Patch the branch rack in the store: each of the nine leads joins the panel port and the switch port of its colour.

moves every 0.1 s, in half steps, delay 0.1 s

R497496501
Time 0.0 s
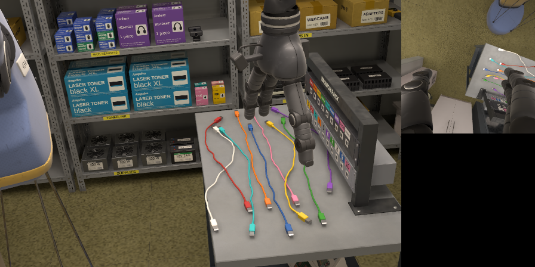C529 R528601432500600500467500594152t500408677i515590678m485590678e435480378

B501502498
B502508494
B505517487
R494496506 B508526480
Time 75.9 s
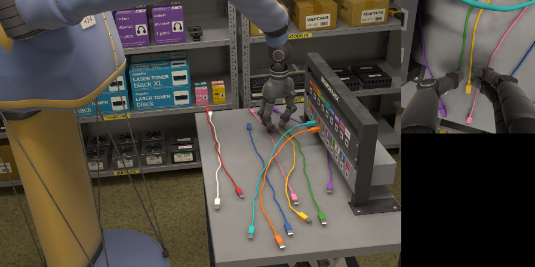C529 R553694607499600503409500459012t500482676i515516678m485517678e506545528

R490498505t500493500
R486498510t500493500
R484498516t500495500m500501500
R485498520e504498514
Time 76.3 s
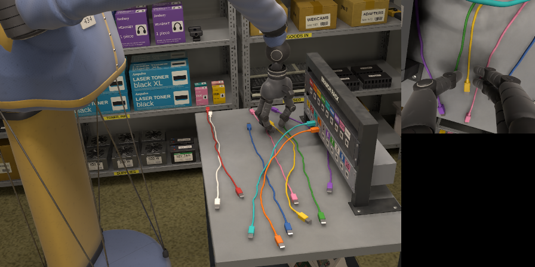C529 R551694608499600503409500459023t500475677i515521678m485522678e506545528

R489498521t500501500e505500516
R494498519t500503500
R500498513
R504498506
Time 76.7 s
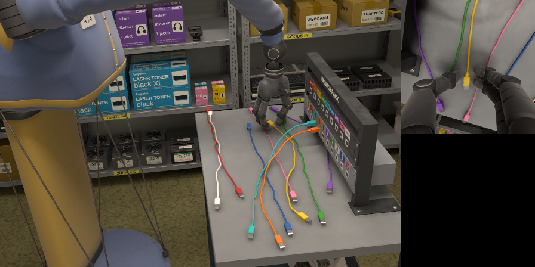C529 R549694612498600503409500459023t500476677i515521678m485522678e507544531

R503498503
hold
hold
R499500504500502500500
R501502504
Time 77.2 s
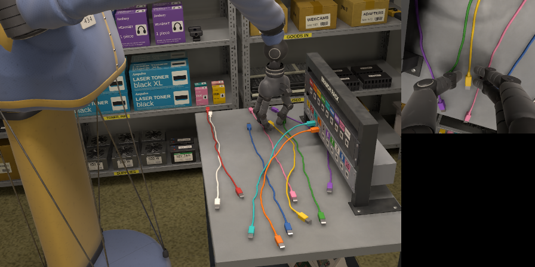C529 R550694612498600503409500459022t500477677i515521678m485522678e507545532

hold
hold
R499502502i500500501
Rt500499500
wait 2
R499504502t500504500i500496500m500495500
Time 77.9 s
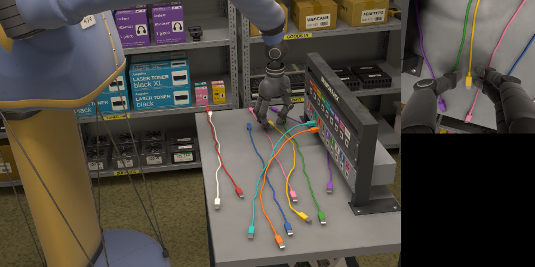C529 R550694612498600503408500460022t500477676i515521678m485522678e507545532

hold
R499506502t500504500m500495500
Rt500504500i500496500m500495500
Rt500504500i500496500m500495500
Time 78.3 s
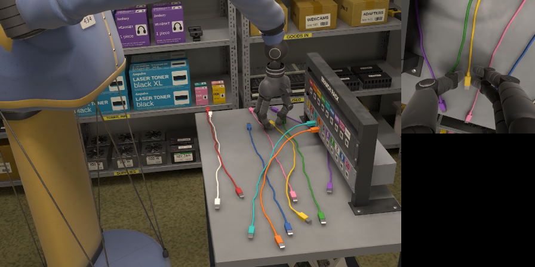C529 R551695612498600503408500460015t500480676i515519678m485517678e507545532

Rt500504500i500496500m500495500
Rt500499500i500496500m500500499
Rt500499500i500496500m500501499
Ri500496501
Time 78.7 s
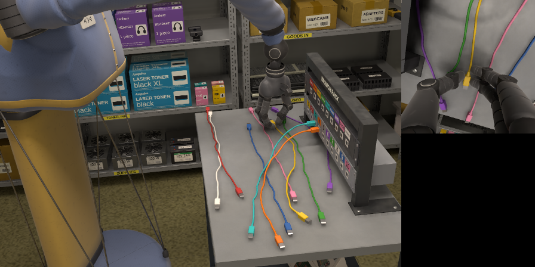C529 R551695612499600503408500460011t500481676i515515678m485515678e507545532

hold
Ri500496500
Ri500495500
hold
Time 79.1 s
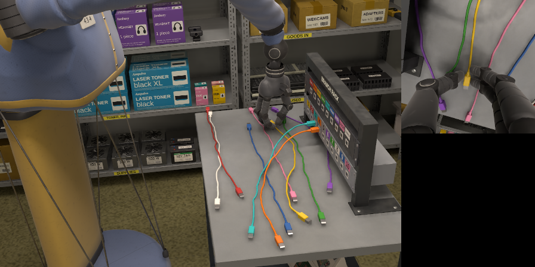C529 R550694612499600503408500460010t500481677i515512678m485515678e507545532

Ri500495500
Ri500495500
Ri500495500
Ri500495500
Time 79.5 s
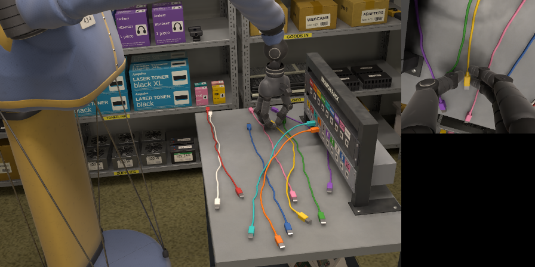C529 R550694612498600503408500460009t500480677i515509678m485516678e507545532

Ri500495500
Ri500497500
Rt500505498i500497498m500497499
Rt500509497i500494497m500494498
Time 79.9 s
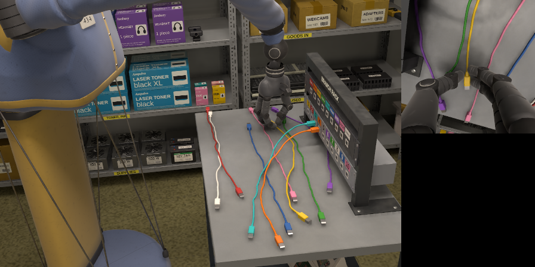C529 R550694612498600503408500460009t500480677i515507678m485516678e507545532

Rt500512495i500492496m500492497
Rt500510496
hold
Rt500509497
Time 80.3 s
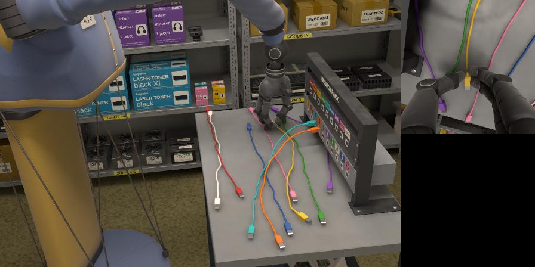C529 R551695612498600503408500460005t500483675i515506677m485515677e507545532

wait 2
R499500502
R499496502
R497486501
R497476501500502500500t500507498i500494498m500494498
R497466501500508500500t500504499i500496499m500496499
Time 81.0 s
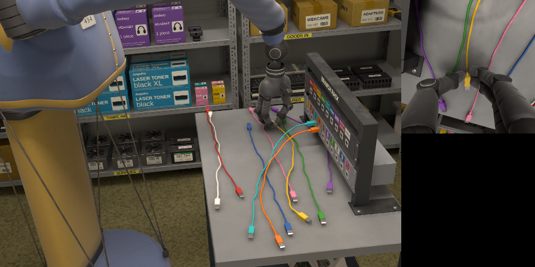C529 R551694612498600503408500460005t500483676i515507677m485515678e507545532

R496460501498516499500t500503499i500497499m500497499
R494458500497528501500
R496456501499540504500
R494458498498548506500t500504499i500496499m500496499e493494483
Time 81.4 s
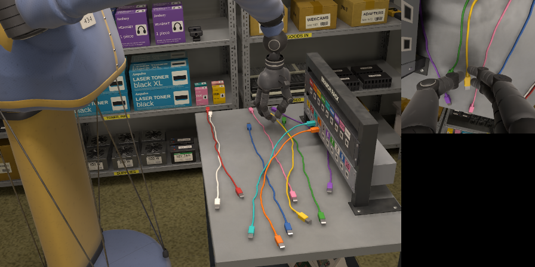C529 R550686612499600503404500471007t500482676i515507678m485516678e505541529

R491458495498550506500t500505498i500495498m500495498e492494480
R490458492498550506500t500506498i500494498m500494498e491496476
R488458492500550506500t500508497i500494497m500493497e491500472
R489460488500550506500t500509497i500493497m500492497e489500469
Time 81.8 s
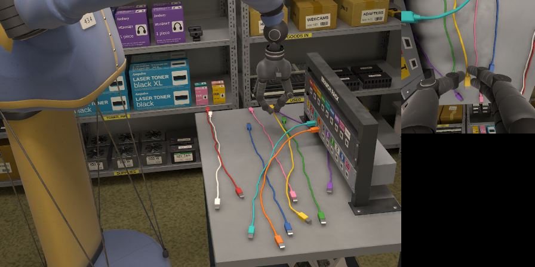C529 R549678610496600503400496506006t500483676i515506678m485516678e503539525

R492464485500550506500i500492497m500491497e489506465
R504470482501550504500t500509497e490510467
R518478479501550504500e492518468
R528492480503550505500e496524475
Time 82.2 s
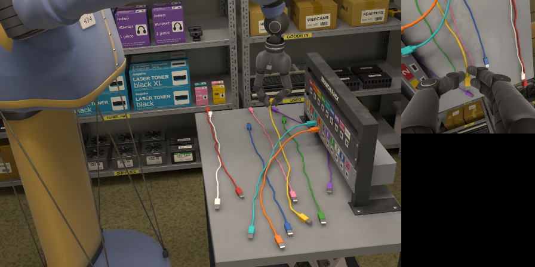C529 R548671607494600506409492541005t500483676i515506678m485516678e500539517

R534502486503552505500t500509496i500492496
R536510493503550505500
R536514499503550503500
R535518501503550503500t500509497
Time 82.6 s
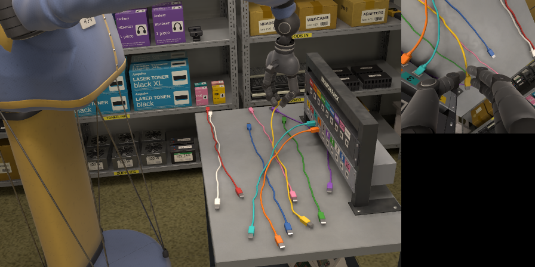C529 R554671604493599510431488571004t500484676i515505678m485516678e500544513

R530522504504550501500
R527524503504552501500e502544488
R520524503504550501500
R516520503504546501500
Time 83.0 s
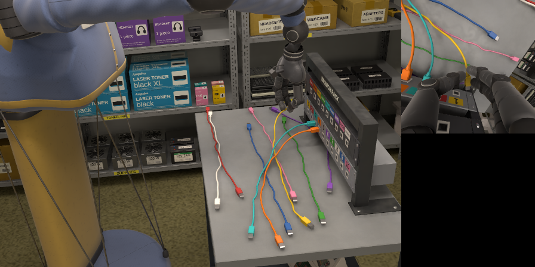C529 R561675604495599514457485589004t500484676i515505678m485516678e501553511

R509518503504538501500
R505512504503528499500t500506498i500495498m500493497
R501506503501518498500
R499502502t500504499i500496499m500494498
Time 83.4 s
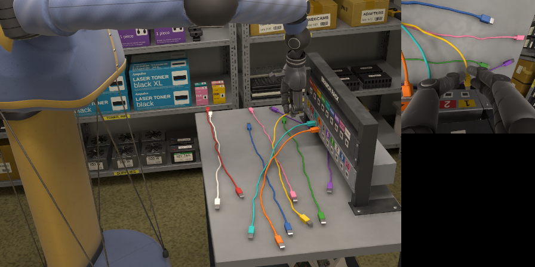C529 R564680604499598518488482598004t500484676i515505678m485516678e500560508

R499500502t500503499i500497499m500495498
R499500502500500500500
R499498502m500494498
Rt500504498
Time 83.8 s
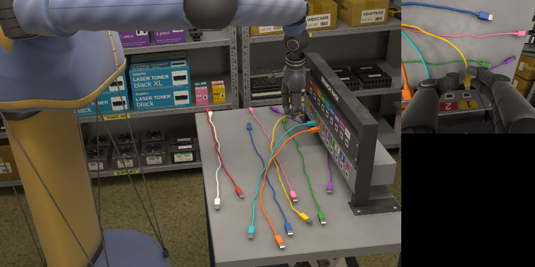C529 R565680604500598518492482598005t500483676i515506678m485516678e500561507

hold
hold
R503496503506504502500
R508496503511510504500
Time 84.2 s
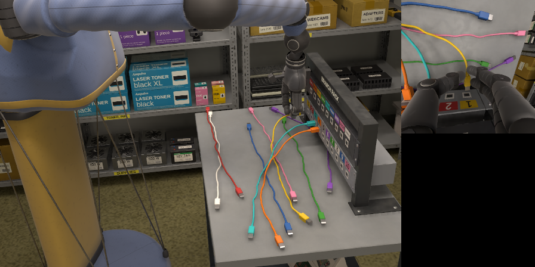C529 R565680604500598518492482598005t500483676i515506678m485516678e500561507

R510496501513512506500
R509496503513510504500
R509496503508506503500
R508496503
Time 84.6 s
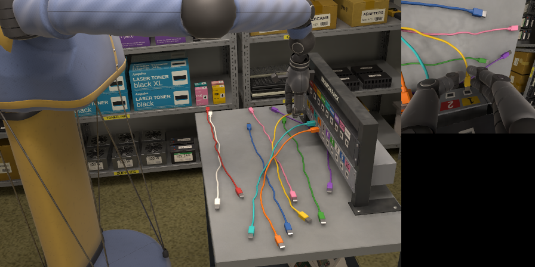C529 R567680604499597526499474597005t500483676i515505678m485516678e498565503

R509496505
R507498504
R505498504498500499500
R505496504496500499500
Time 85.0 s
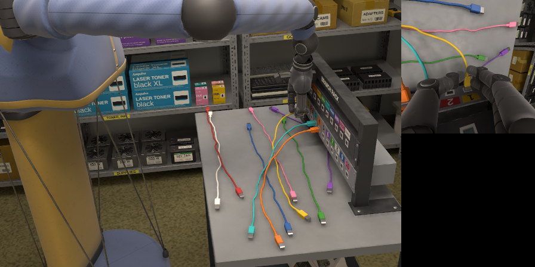C529 R569680604498596527500473596005t500483676i515505678m485516678e499566504

R505496504496500499500t500505499i500496498
R505498504496502499500t500506498m500493498e508490520
R505498504t500507498i500495498e507492517
R503496503498500499500t500508497i500494497m500492497e504498508
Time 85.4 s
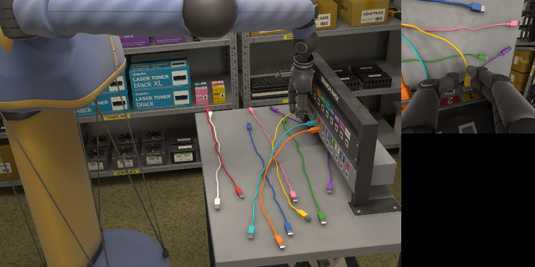C529 R569680604499597525501475597005t500483676i515505678m485516678e500565506

Rt500509497i500493497m500491497
Rt500510496m500490496
R501498503t500512495i500492496m500489495
R505498504t500514494i500490495m500487495
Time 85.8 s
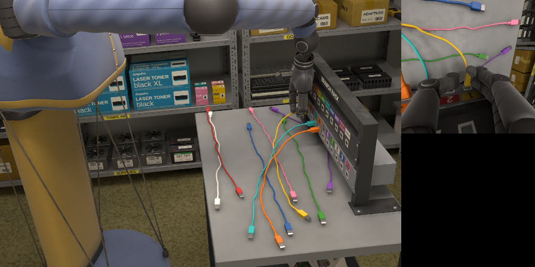C529 R570680604499597524501476597004t500483676i515504678m485516679e500564507

R508498503t500514494
R512498502m500487495
R516498503499500496500
R518498504
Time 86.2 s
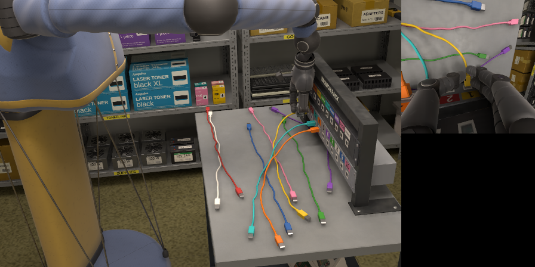C529 R570680604498597524500476597003t500484676i515504677m485516678e500564507

R522498503499502496500
R524500504499502496500
R527498503
R527498503501502498500
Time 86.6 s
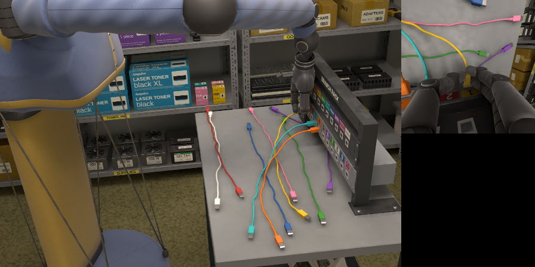C529 R572680604501597524500476597003t500484676i515504677m485516678e500564507

R528498503
hold
R526498505
R516498503
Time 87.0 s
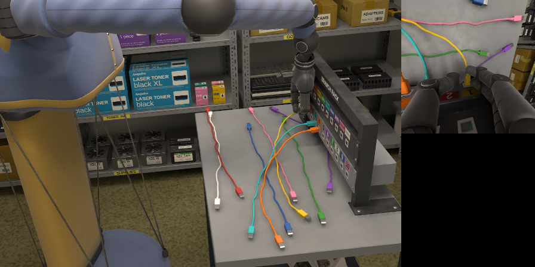C529 R572680604502597524498476597003t500484676i515503677m485515678e500565507

R508498503
R499498502
R493498502
hold
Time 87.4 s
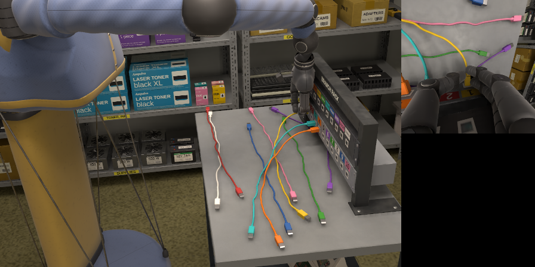C529 R572680604502597525499476597003t500484676i515503677m485515678e500565506

R495498503
hold
hold
Rt500512495i500493497m500488496
Rt500505497i500503499m500495497
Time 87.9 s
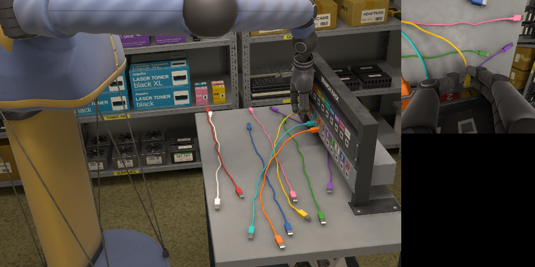C529 R571680604503597525500475597003t500484676i515503677m485516678e499565505

Rt500496500i500514501m500503499
Rt500493501i500516501m500506499
Rt500493501i500517502m500506500
Ri500509501m500504500
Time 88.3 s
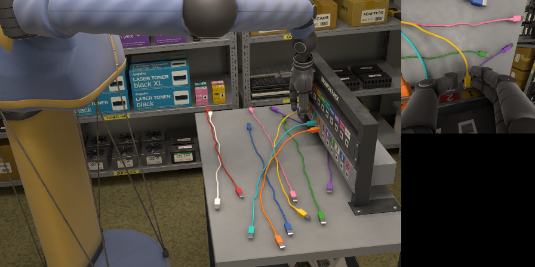C529 R571680604502597525500475597016t500479676i515516677m485520678e499565505

Rt500499500i500503500m500501500
hold
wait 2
R497492503
R495484503
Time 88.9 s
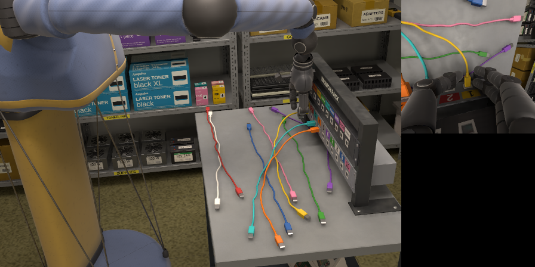C529 R571680604502597525500475597023t500477676i515522678m485522678e499565505

R491470501
R481454500e492472491
R460448507498496499500
R434454520497490501500
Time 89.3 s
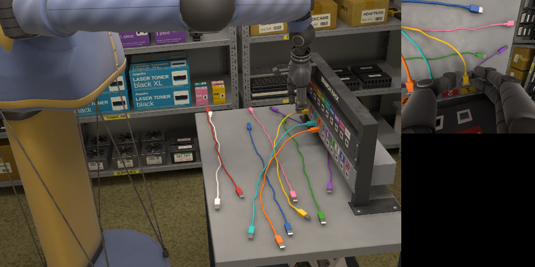C529 R568673604503597525500475597023t500477676i515522678m485522678e498561504

R415468535496478501500
R408484547494464500500e506476519
R405494557492454499500e515474537
R406496561492450499500e519476544
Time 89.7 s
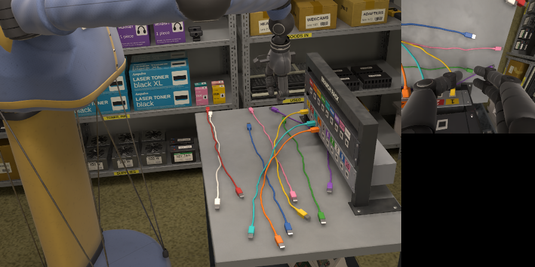C529 R551668611499598521481479596023t500477676i515522678m485522678e497555503

R407498562492450499500e520480547
R406498561492448497500e520478553
R406500561492448497500e521478558
R406502561493450496500e521480562
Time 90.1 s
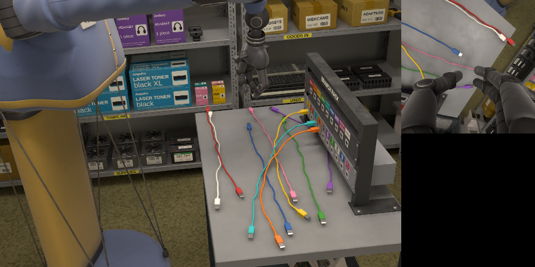C529 R534668622495599515451484586023t500477676i515522678m485522678e501549513

R407506562495450496500e521484568
R407510564495448496500
R407518562496448494500
R408526560496450494500
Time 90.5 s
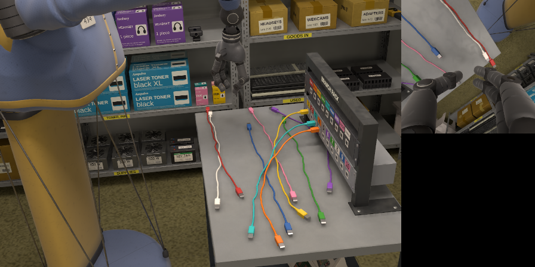C529 R512669636494600508420491559023t500477676i515522678m485522678e506545527

R417538552496450492500
R430548546498450493500e518516572
R448552535498452493500
R465548522498458493500
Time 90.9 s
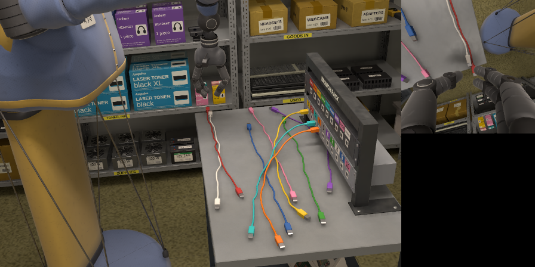C529 R497678646498600504404497527023t500477676i515522678m485522678e510547544

R481540513499466496500
R492530506501478498500
R497520503501488498500
R497510501
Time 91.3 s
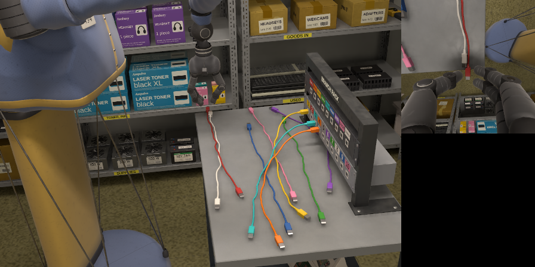C529 R494686649500600503400500505023t500477676i515522678m485522678e512551552

R497504501
hold
hold
hold
R497502508500498500500
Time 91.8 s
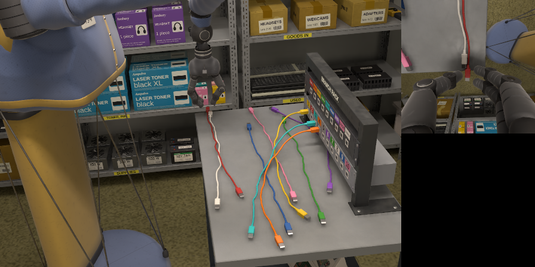C529 R493687649500600503400500504023t500477676i515522678m485522678e512552552

R498508512500496500500
R497516514
R499522510
R498522506
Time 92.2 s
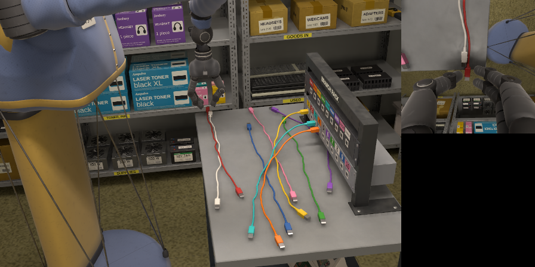C529 R493690650500600503400500503023t500477676i515522678m485522678e513553554

R497518503
R496512501
R497508497
R499502491
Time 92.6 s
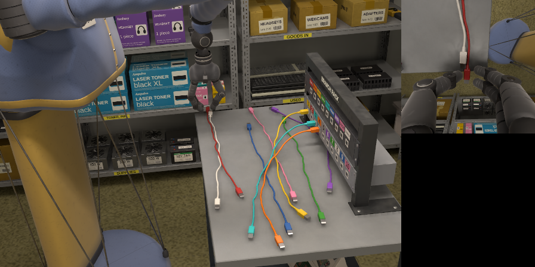C529 R493694651500600504400500503023t500477676i515522678m485522678e514557555

R499500485
R498498480e497494478
R499498478
R499498478
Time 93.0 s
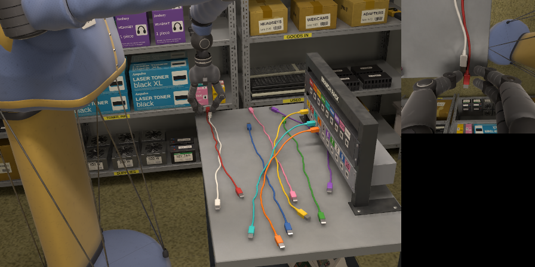C529 R493694647500600504400500503023t500477676i515522678m485522678e513557552

R498498482
R499498491
R501498503
R502500513
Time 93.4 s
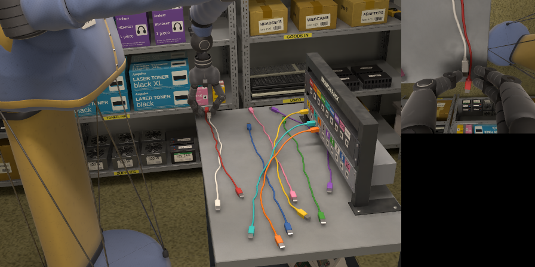C529 R493694644500600504400500503023t500477676i515522678m485522678e513556548

R502498520
R501498517
R500498513
hold
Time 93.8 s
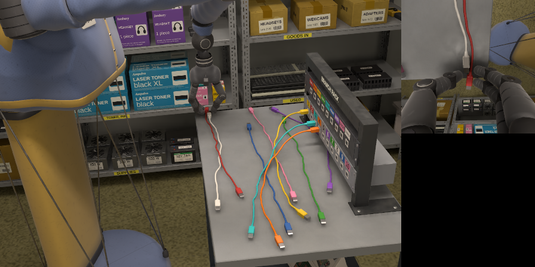C529 R494694646500600504400500503023t500477676i515522678m485522678e513556551

R499498504
hold
hold
R492498506500506500500
R487500506500510500500
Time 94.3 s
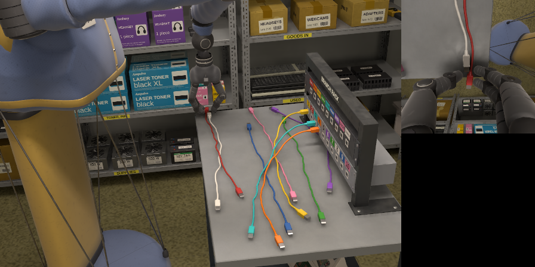C529 R494694647500600504400500503023t500477676i515522678m485522678e513557551

R485500499
R491498490
R494498485
R497498484
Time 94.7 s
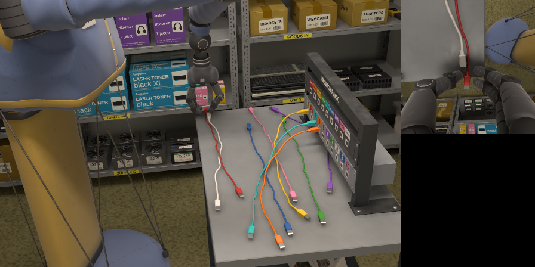C529 R491694646500600504400500507023t500477676i515522678m485522678e513557551

hold
R501498498
R502498511
R504498518
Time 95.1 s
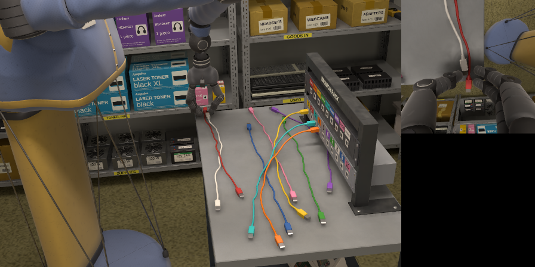C529 R492694644500600504400500507023t500477676i515522678m485522678e513557548

R504500520
R504500514e501498509
R501500509
hold
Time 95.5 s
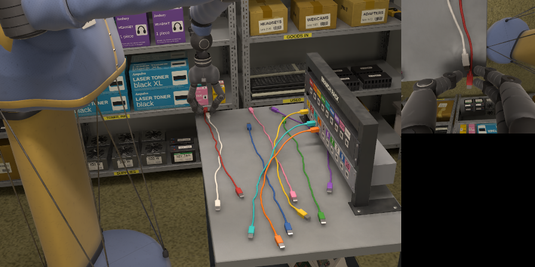C529 R493694647500600504400500507023t500477676i515522678m485522678e513557551

hold
hold
R496500501500502500500
R494502500500504500500
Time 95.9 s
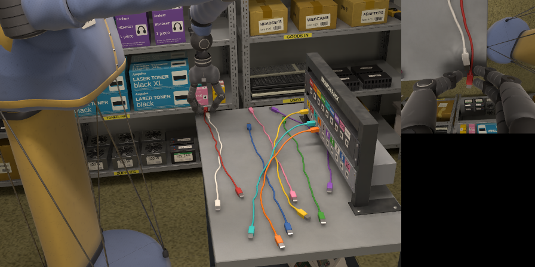C529 R493694647500600504400500507022t500477676i515521677m485522678e513557552

R491502501i500501501
hold
R495504503t500502500i500500501m500499500
R497504501t500505499i500498500m500496499
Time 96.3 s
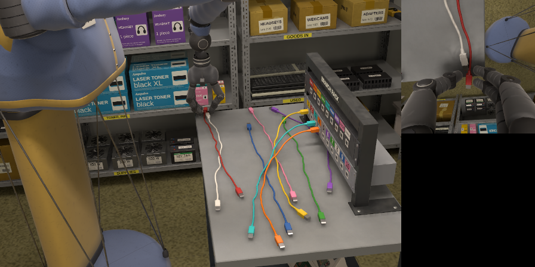C529 R492694647500600504400500509022t500476676i515520677m485522678e513557552

hold
hold
Rt500502500i500498500m500498500
R499506502t500505498i500496499m500496499
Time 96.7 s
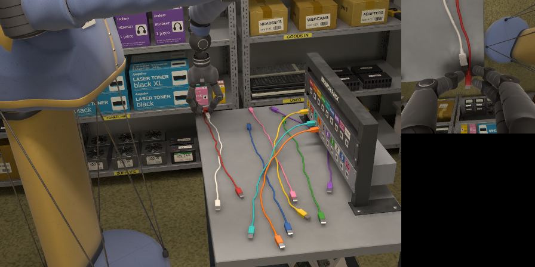C529 R491694647500600504400500509015t500481675i515519677m485519677e513557552

Rt500508497i500493498m500494498
hold
Rm500495499
hold
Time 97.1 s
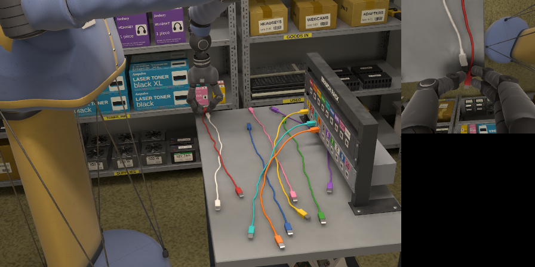C529 R491695647500600504400500509008t500485674i515515676m485516676e513558552

hold
Rt500505499i500496500
hold
hold
hold
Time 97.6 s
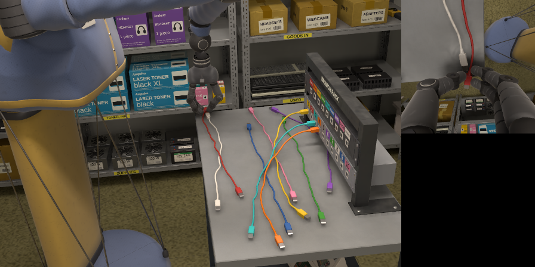C529 R491695647500600504400500509008t500485674i515515676m485516677e513558552

Rt500506498i500495499m500494498
hold
hold
hold
